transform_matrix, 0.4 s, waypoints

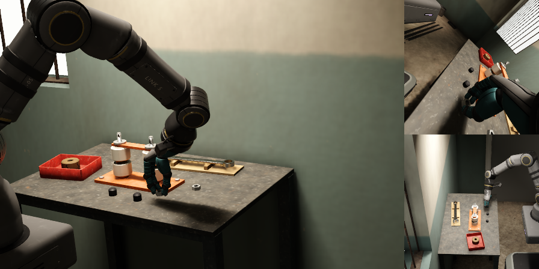R 417 -120 833, 0 -1 -100, 29 96 -1, 12, tips 12 27 104, 20 52 105, 6 52 105. Base. Camera -610 -860 1319, 82 50 -28, 51 -86 -6
matrix: -0.957 0.288 0.003 0.417 0.288 0.957 -0.008 -0.120 -0.005 -0.007 -1.000 0.833; gripper: 0.012; thumb: 0.012 0.027 0.104; index: 0.020 0.052 0.105; middle: 0.006 0.052 0.105
base: 0.000 0.000 0.000

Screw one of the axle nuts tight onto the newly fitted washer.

matrix: -0.958 -0.288 0.004 0.458 -0.288 0.958 -0.006 -0.084 -0.002 -0.007 -1.000 0.913; gripper: 0.000; thumb: 0.013 0.033 0.102; index: 0.020 0.049 0.104; middle: 0.005 0.052 0.104
